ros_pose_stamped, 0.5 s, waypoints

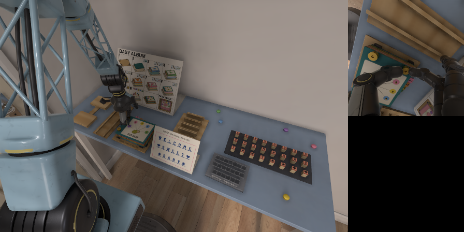R 563 197 844, 3 0 -100, 94 34 3, 12, tips 0 -19 157, 30 94 177, 0 16 159, -30 94 177. Base. Camera 51 -281 1540, 63 26 -73, 34 -94 -4
pose: {position: {x: 0.5634, y: 0.1972, z: 0.8439}, orientation: {x: 0.573, y: 0.820, z: 0.009, w: 0.009}}
gripper: {position: 0.0115}
thumb: {thumb_x: 0.0000, thumb_y: -0.0190, thumb_z: 0.1568}
index: {index_x: 0.0303, index_y: 0.0945, index_z: 0.1765}
middle: {middle_x: 0.0000, middle_y: 0.0158, middle_z: 0.1591}
ring: {ring_x: -0.0303, ring_y: 0.0942, ring_z: 0.1767}
base: {forward: 0.0000, left: 0.0000, turn_left: 0.000}

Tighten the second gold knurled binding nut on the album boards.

pose: {position: {x: 0.5620, y: 0.1975, z: 0.8428}, orientation: {x: 0.792, y: 0.610, z: 0.008, w: 0.013}}
gripper: {position: 0.0000}
thumb: {thumb_x: 0.0000, thumb_y: -0.0055, thumb_z: 0.1493}
index: {index_x: 0.0303, index_y: 0.0944, index_z: 0.1766}
middle: {middle_x: 0.0000, middle_y: -0.0062, middle_z: 0.1455}
ring: {ring_x: -0.0303, ring_y: 0.0941, ring_z: 0.1768}
base: {forward: -0.0002, left: 0.0001, turn_left: 0.000}
